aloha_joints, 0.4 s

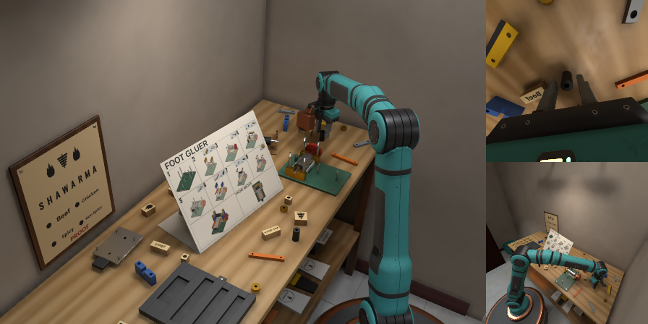R joints 49 15 92 0 73 -119, 546 -562 37, 0 0 -100, -94 35 0, 37. Base. Camera -43 1081 1110, 41 -70 -58, -86 -51 2
[0.859, 0.268, 1.599, -0.002, 1.270, -2.075, 0.34, 0.000, 0.000, 0.000]

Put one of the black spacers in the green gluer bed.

[0.858, 0.269, 1.597, -0.002, 1.273, -2.077, 0.09, 0.000, 0.000, 0.000]
